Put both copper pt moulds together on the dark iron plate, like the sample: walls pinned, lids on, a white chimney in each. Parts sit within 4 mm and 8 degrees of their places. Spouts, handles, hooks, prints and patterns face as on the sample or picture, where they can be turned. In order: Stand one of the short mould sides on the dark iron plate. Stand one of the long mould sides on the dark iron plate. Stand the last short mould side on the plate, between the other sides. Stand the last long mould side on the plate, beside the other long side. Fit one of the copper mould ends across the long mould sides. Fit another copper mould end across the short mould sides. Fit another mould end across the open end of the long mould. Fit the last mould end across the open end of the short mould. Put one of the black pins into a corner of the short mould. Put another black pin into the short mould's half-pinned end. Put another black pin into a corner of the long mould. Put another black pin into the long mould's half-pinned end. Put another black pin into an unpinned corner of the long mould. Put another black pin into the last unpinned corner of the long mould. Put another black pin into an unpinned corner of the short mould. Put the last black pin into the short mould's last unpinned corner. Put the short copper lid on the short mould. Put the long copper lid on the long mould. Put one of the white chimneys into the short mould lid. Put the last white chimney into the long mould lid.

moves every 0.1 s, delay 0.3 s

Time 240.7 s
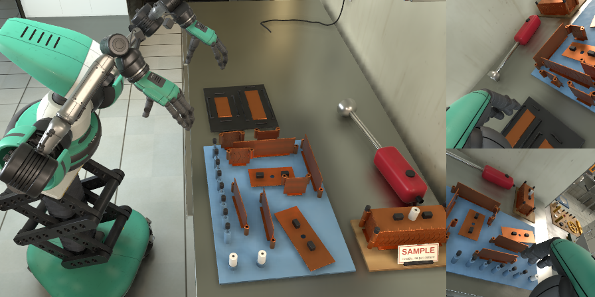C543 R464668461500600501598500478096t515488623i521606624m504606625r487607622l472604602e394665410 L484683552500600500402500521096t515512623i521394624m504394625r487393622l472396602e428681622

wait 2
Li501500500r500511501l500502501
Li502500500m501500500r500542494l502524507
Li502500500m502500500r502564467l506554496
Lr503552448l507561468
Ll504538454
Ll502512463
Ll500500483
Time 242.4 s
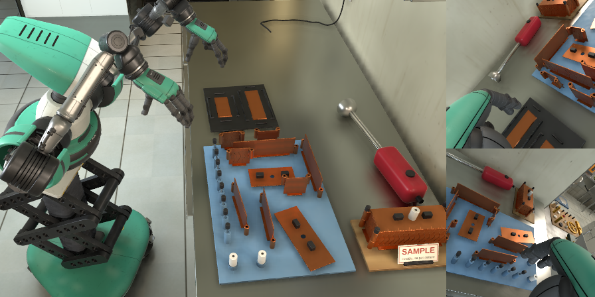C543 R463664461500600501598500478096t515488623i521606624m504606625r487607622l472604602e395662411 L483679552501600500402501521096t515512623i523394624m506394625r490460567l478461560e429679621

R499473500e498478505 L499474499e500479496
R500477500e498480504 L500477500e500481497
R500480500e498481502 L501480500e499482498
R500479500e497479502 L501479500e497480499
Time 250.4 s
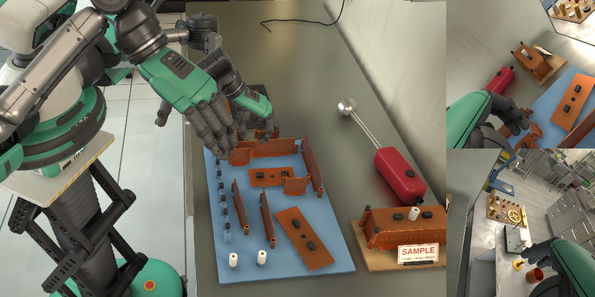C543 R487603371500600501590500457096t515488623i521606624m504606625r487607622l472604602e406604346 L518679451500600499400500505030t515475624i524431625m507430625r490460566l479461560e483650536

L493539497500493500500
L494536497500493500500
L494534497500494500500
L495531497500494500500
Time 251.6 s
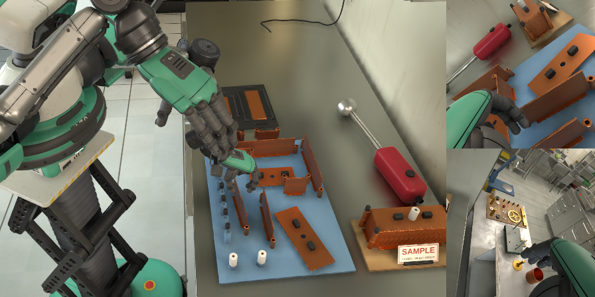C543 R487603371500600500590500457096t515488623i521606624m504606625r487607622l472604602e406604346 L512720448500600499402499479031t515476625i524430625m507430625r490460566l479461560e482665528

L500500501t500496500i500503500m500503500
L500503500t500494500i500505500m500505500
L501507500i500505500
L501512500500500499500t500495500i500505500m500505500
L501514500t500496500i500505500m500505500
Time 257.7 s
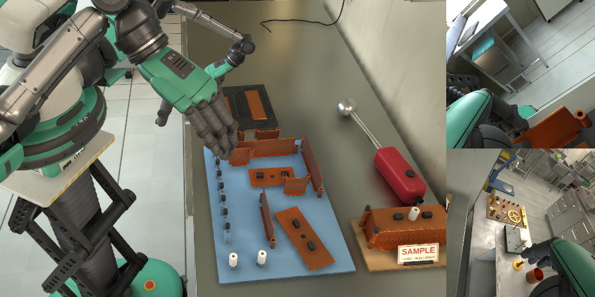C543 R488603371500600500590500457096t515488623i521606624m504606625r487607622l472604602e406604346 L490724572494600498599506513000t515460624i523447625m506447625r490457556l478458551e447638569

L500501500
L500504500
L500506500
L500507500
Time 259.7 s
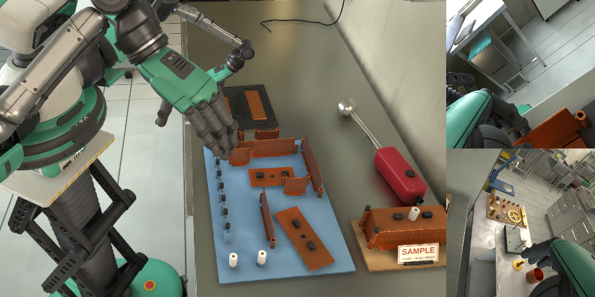C543 R488603371500600500590500457096t515488623i521606624m504606625r487607622l472604602e406604346 L490727573495600499599505513004t515463625i523444626m506444625r490457556l478458551e448638568

L513480480500485500500r500503504l501502504
L523487466500477500500r500502504l501501504
L530491456500470499500l501501504
L533495451500467499500
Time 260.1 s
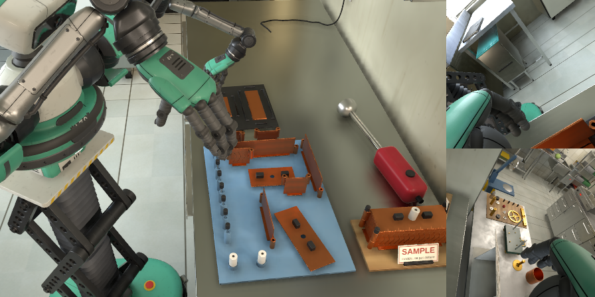C543 R487603371500600501590500457096t515488623i521606624m504606625r487607622l472604602e406604346 L493716568495600498597505523029t515475625i523431625m506431625r490459561l478460555e445637569

L534498450500465499500r500500502
L534501449501464499500
L533502449501464498500r500499501
L533503448501465498500r500499501l500500501
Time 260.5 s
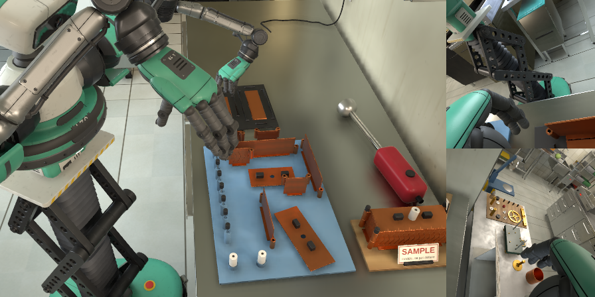C543 R488603371500600500590500457096t515488623i521606624m504606625r487607622l472604602e406604346 L506714549497600497577504564031t515476625i523430626m506430625r490461565l479461559e452640567

L534504449501465499500
L534504450500465499500
L532505452500466499500
L527506458501471499500
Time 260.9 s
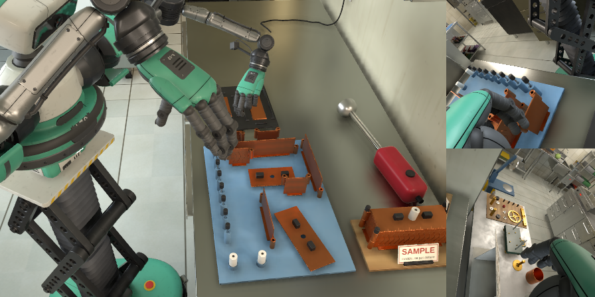C543 R487603371500600500590500457096t515488623i521606624m504606625r487607622l472604602e406604346 L520715527499600499536501593031t515476625i523430626m506430625r490460566l479461560e456641564

L521508467501477499500
L513509480500486498500
L507510491500493498500
L502507497
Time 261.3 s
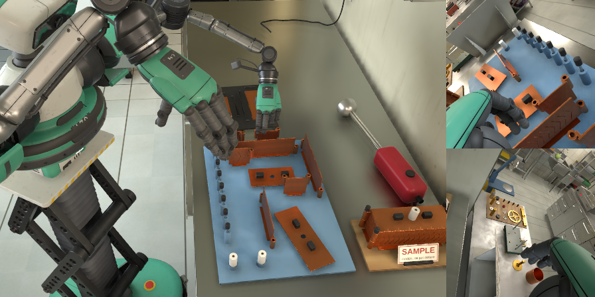C543 R487603371500600500590500457096t515488623i521606624m504606625r487607622l472604602e406604346 L531717510499600500494500600031t515476625i523430626m506430625r490460566l479461560e460643562

hold
L500500500500500500500
hold
hold
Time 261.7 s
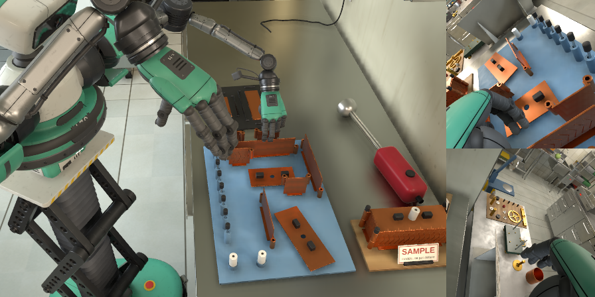C543 R487603371500600500590500457096t515488623i521606624m504606625r487607622l472604602e406604346 L533720507501600500488501599031t515476625i523430626m506430625r490460566l479461560e461644561

L499503501t500496500i500503500m500502500
L499508501t500494500i500505500m500505500
L499512501i500505500
L500514500t500495500i500506500m500505500
L500515500t500495500i500506500m500505500
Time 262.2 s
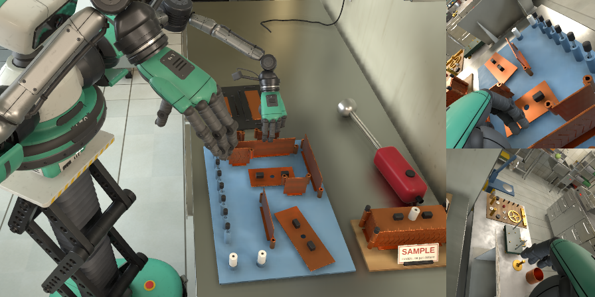C543 R487603371500600501590500457096t515488623i521606624m504606625r487607622l472604602e406604346 L533721507500600500488500599028t515474625i523432626m506431625r490460566l479461560e461644561

L500514500t500495500i500506500m500505500
L500511500t500495500i500506500m500505500
L500507500t500495500i500506500m500505500
Lt500495500i500506500m500505500
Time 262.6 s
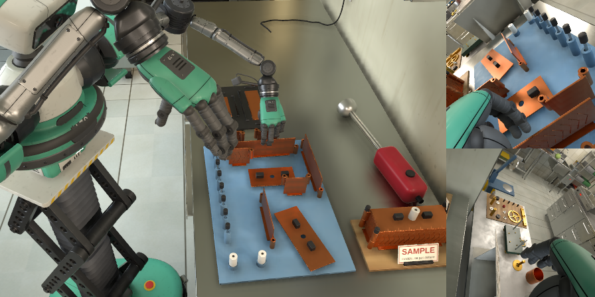C543 R487603371500600500590500457096t515488623i521606624m504606625r487607622l472604602e406604346 L533727507500600499488501599015t515468625i524439626m506438625r490460566l479461560e463646560

Lt500495500i500506500m500505500
Lt500495500i500501500m500505500
Lt500498500m500505500
Lt501492497i499506497m500502498r500500499l500500499
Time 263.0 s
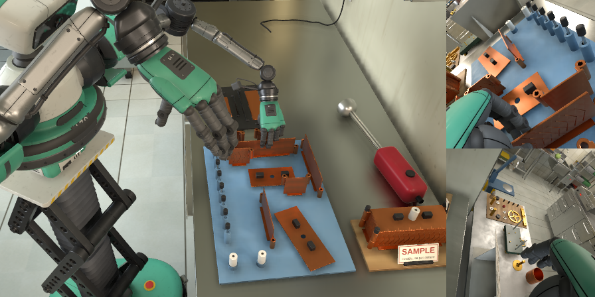C543 R487603371500600500590500457096t515488623i521606624m504606625r487607622l472604602e406604346 L533729507500600499488501599003t515462625i524445626m506444625r490460566l479461560e463646559

Lt501486494i498510496m499505496r500500497l501500497
Lt502481492i498511496m499507495
Lr500500497l501499497
Lr500500497l501500497
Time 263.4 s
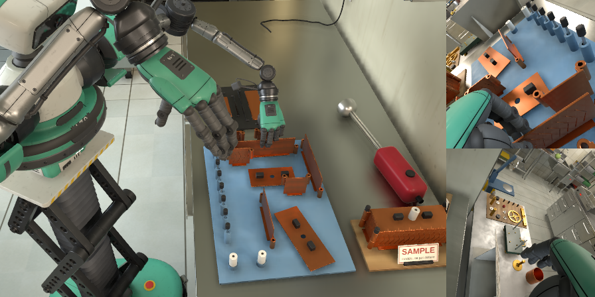C543 R487603371500600501590500457096t515488623i521606624m504606625r487607622l472604602e406604346 L533729507500600500488501599000t515461625i524447626m507446625r490460566l479461559e463646559

Lr500500497
L499497500r500500497l500500498
L499494500
L500488500r500499497l500500498
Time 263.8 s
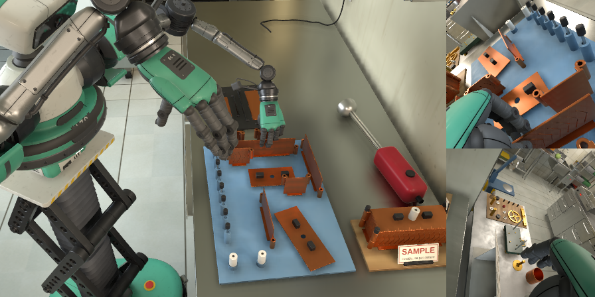C543 R487603371500600500590500457096t515488623i521606624m504606625r487607622l472604602e406604346 L533729508500600499488501599000t515460624i525448626m506446625r490460562l479461555e463646559

L500481500
L500465501l500499498
L499452503500498500500r499499498
L498448509500494500500
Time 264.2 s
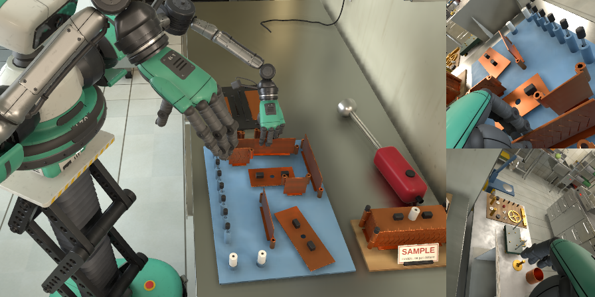C543 R488603371500600500590500457096t515488623i521606624m504606625r487607622l472604602e406604346 L533727508500600500488500599000t515460624i525448626m506446625r491459559l479461553e462645560

L497451516500489500500
L496461524499484500500r500498499l500499499
L494473532499480500500e469491515
L493486540499474500500e463494515
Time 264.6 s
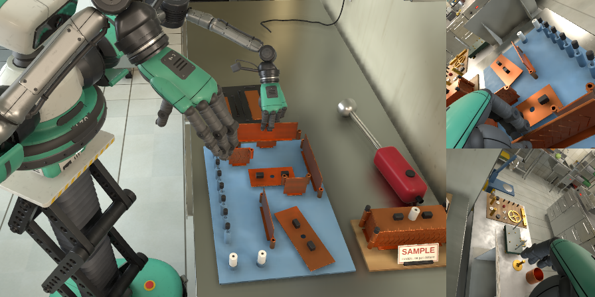C543 R488603371500600501590500457096t515488623i521606624m504606625r487607622l472604602e406604346 L532708510501600500482500598000t515460624i525448626m506446625r490459557l479460552e454640565

L492498546499469500500e460493513
L491507550498467499500e461488510
L490516551499467499500
L491518550499468499500
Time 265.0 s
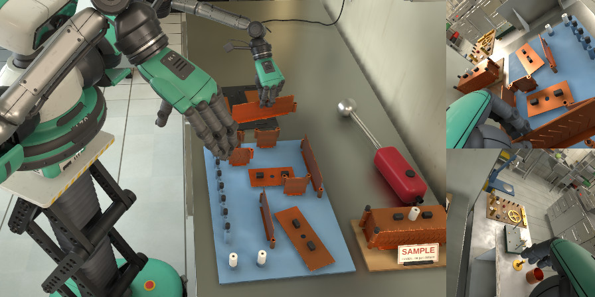C543 R488603371500600501590501457096t515488623i521606624m504606625r487607622l472604602e406604346 L530698525501600499451502587000t515460624i525448626m506446625r490457556l478459551e439636571

L492520548500468499500
L492520549500468499500
L492520548500468499500
L491520548500468499500
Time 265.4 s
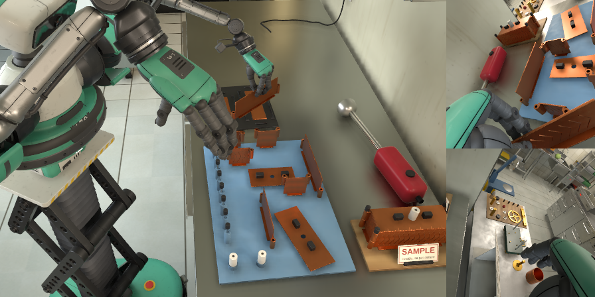C543 R487603371500600500590500457096t515488623i521606624m504606625r487607622l472604602e406604346 L527705546503600497417504555000t515460624i525448626m506446625r490457556l478459551e427631573

L492520545501470499500
L494519537501475499500e518478493
L495520527500481499500e512495497
L497518516500488499500t504482493l500499500e504510502
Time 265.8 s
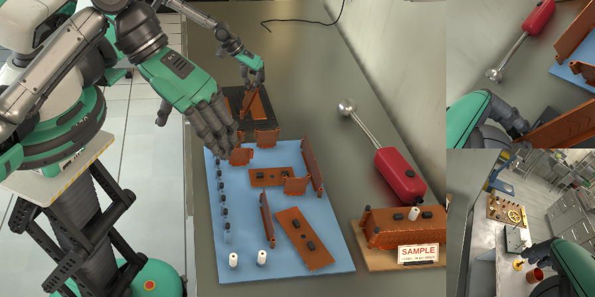C543 R487603371500600500590500457096t515488623i521606624m504606625r487607622l472604602e406604346 L523714566505600499401505511000t515460624i525448626m506446625r490457556l478459551e426622572

L499515508e501513503
L500507503500498500500
L499503500
hold
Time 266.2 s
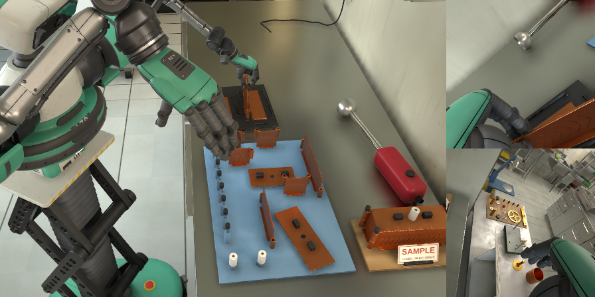C543 R488603371500600501590500457096t515488623i521606624m504606625r487607622l472604602e406604346 L522722576507600500401507487000t515460624i525448626m506446625r490457556l478458551e430623572

hold
L500499500
hold
L500500500500499500500
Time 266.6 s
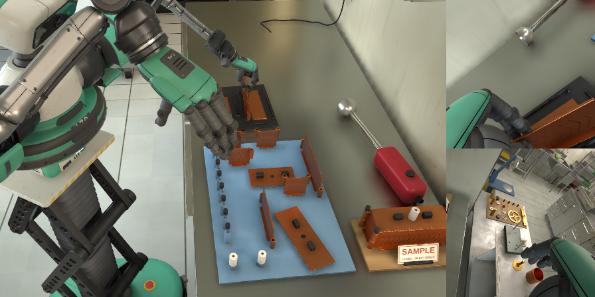C543 R487603371500600500590500457096t515488623i521606624m504606625r487607622l472604602e406604346 L522724577506600500401506487000t515460624i525448626m506446625r490457556l478458551e430624572

L500500500500497501500
L499502500500495502500
L500503500499495502500
L500505501499495502500
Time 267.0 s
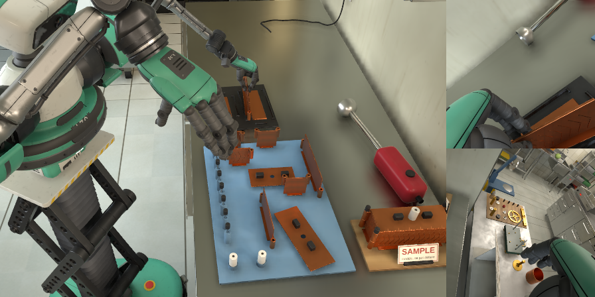C543 R488603371500600500590500457096t515488623i521606624m504606625r487607622l472604602e406604346 L522724577506600500401506486000t515460624i525448626m506446625r490457556l478458551e430625572

L500505501499496501500
L500504500500497501500
Li496510496
L500499500500500500500
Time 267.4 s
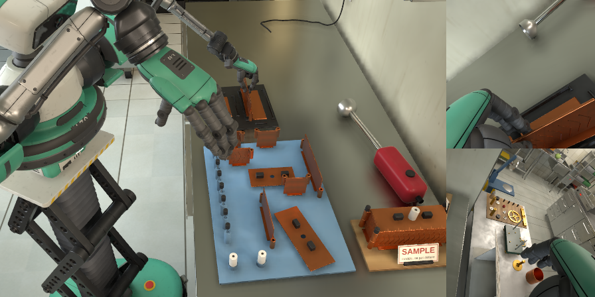C543 R487603371500600500590500457096t515488623i521606624m504606625r487607622l472604602e406604346 L522726577503600499402503478000t515460624i525448626m506446625r490457556l478458551e430627572

hold
hold
hold
hold
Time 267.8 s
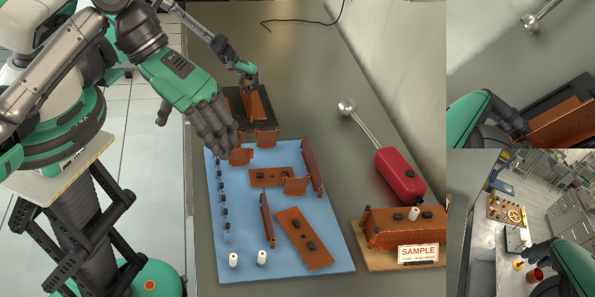C543 R487603371500600500590500457096t515488623i521606624m504606625r487607622l472604602e406604346 L522727577503600499403502477000t515460624i523448626m506446625r490457556l478458551e430627572

L499500499499501500500
L499501499
L500502500499501500500
L500503500
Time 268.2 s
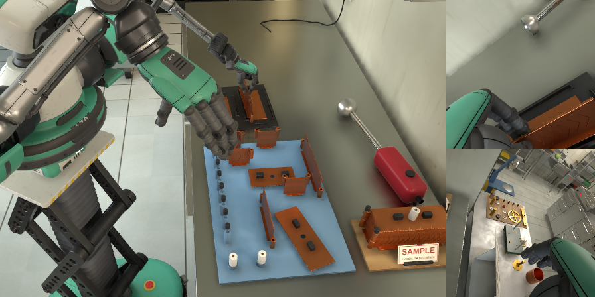C543 R488603371500600500590500457096t515488623i521606624m504606625r487607622l472604602e406604346 L522727577503600499403503477000t515460624i523448626m506446625r490457556l478458551e431627572

L499504499
L500504499
hold
hold
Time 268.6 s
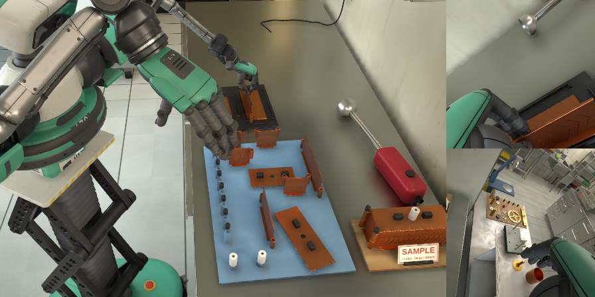C543 R488603371500600500590500457096t515488623i521606624m504606625r487607622l472604602e406604346 L522729577503600497402502478000t515460624i523448626m506446625r490457556l478458551e432627572

hold
L499501500t502491497i499505498m500503498
Lt499500500i500501500m500501500
Lt500501500i500499500m500499500
L500499500t500501500i500498500m500498500
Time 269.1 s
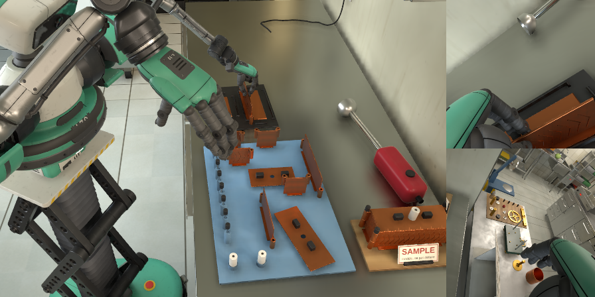C543 R487603371500600500590500457096t515488623i521606624m504606625r487607622l472604602e406604346 L522730577503600497402502478000t515460624i523448626m506446625r490457556l478458551e432628572

L501492500t501502500i500498500m500497500
L501484500t501502500i500497500m500497500
L500475499t501508499i500490499m500492500r500502504l500502503
L499469496t500514499i500485499m500487500r500501503l500501503
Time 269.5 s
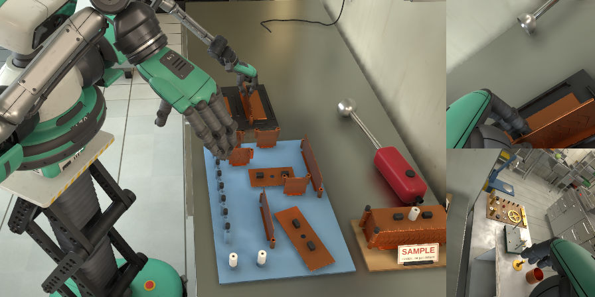C543 R487603371500600501590500457096t515488623i521606624m504606625r487607622l472604602e406604346 L522730577503600497402502478002t514462625i523446626m506444625r490457556l478458551e432627572

L500470485t500512500i500487500r500502507l501502505
L502476472500501500500t500507500r500500504
L504482456r500500504l500500503
L504487444500501501500r500500502l500500503
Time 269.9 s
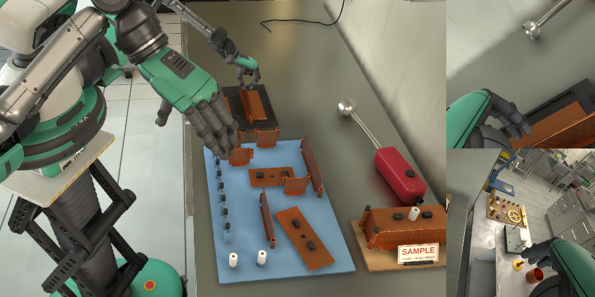C543 R487603371500600500590500457096t515488623i521606624m504606625r487607622l472604602e406604346 L522719576503600498402502478023t515472624i523434625m506434625r490458559l478459553e428621571

L505491436500502501500r500500502l500500502e505513503
L505495434
L505497433500501500500r500501501l501500501
L504500433500501500500r500501501
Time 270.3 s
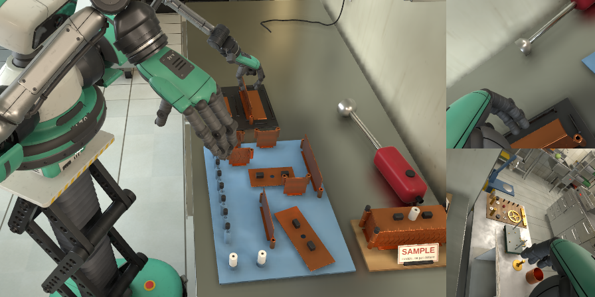C543 R487603371500600500590500457096t515488623i521606624m504606625r487607622l472604602e406604346 L523712556502600498402502480031t515476624i523430626m506430625r490459564l478460558e427623572

L505501433500502500500r500501501
L505502434500502501500l500501501
L505502434500502501500r500500501
L505502434
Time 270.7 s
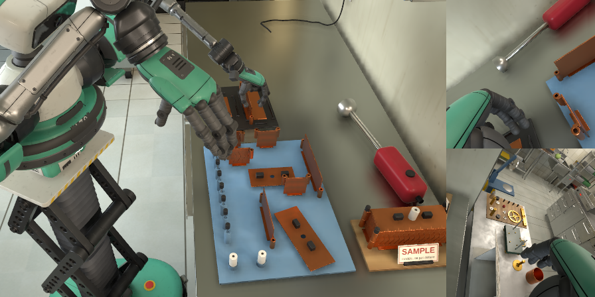C543 R487603371500600500590500457096t515488623i521606624m504606625r487607622l472604602e406604346 L525711528502600498402502481032t515476624i523430626m506430625r490459565l479460559e438630571

L504503433500502500500
L504504433501502500500
L505505434
L505505434500501500500e543527459
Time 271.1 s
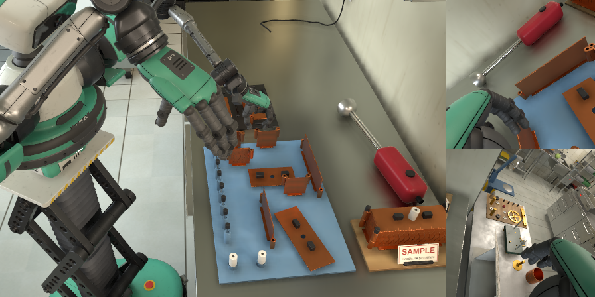C543 R487603371500600500590500457096t515488623i521606624m504606625r487607622l472604602e406604346 L527712500501600498401501483032t515476624i523430626m506430625r490460566l479461560e457641564

L505505434500502500500e540523453
L504505434
L504505435500502500500
L504505438
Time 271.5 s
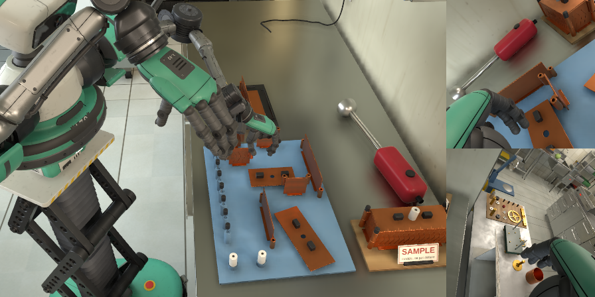C543 R487603371500600500590500457096t515488623i521606624m504606625r487607622l472604602e406604346 L528714473501600499401501485032t515476624i523430626m506430625r490460566l479461560e475653546

L503506447500501500500
L502507459500501500500e512506462
L501509476e506504477
L501508489
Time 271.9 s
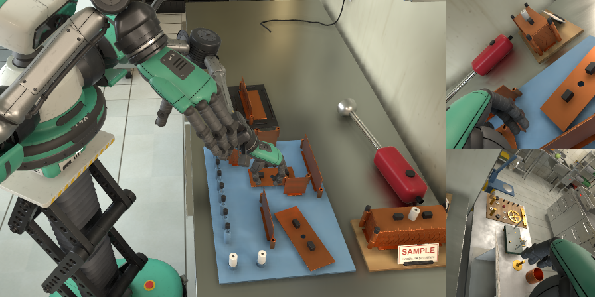C543 R487603371500600500590500457096t515488623i521606624m504606625r487607622l472604602e406604346 L530716446500600499401500487032t515476624i523430626m506430625r490460566l479461560e485661524

L500506497
L499502500
hold
hold
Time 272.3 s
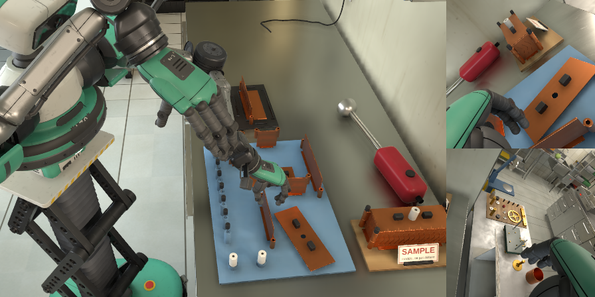C543 R487603371500600501590500457096t515488623i521606624m504606625r487607622l472604602e406604346 L531719437500600500401500488032t515476624i523430626m506430625r490460566l479461560e487663518

L500503500t500498500i500504499m500502500
L500507500t500496500i500506499m500504500
L500512500t500496500i500505500
L500514500t500496500i500503500m500504500
